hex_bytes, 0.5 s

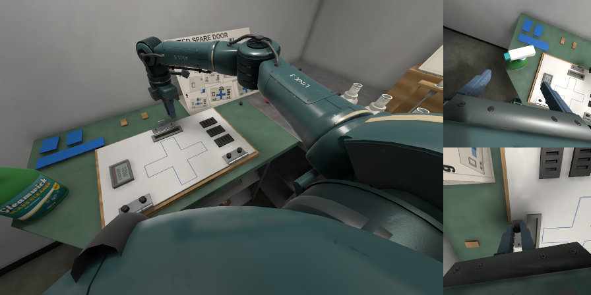R -195 349 473, 1 100 0, 67 -1 -74, 15. L -448 109 81, -30 88 36, 78 1 63, 105. Base. Head -31 49. Camera 418, 0 76 65, 100 0 0

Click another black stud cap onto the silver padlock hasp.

7757EC8F38167EF804FFF8008008008008008000C0800800800800800
